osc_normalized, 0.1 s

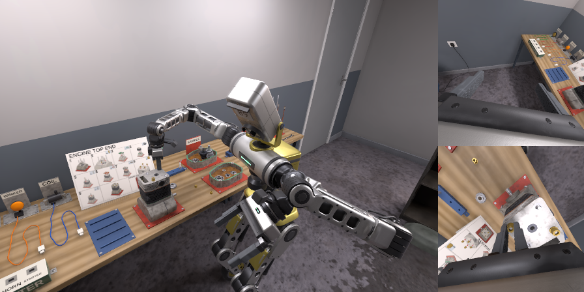R 407 -325 236, 0 0 -100, 23 97 0, 13. L 404 347 422, 80 -17 -58, -21 -98 0, 110. Base. Camera 619 680 893, -42 -77 -47, -89 46 4

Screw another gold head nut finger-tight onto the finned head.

[0.000, -0.003, -0.001, -0.001, 0.000, -0.167, 1.00, 0.000, 0.000, 0.000, 0.000, 0.000, 0.000, -1.00, 0.000, 0.000, 0.000]
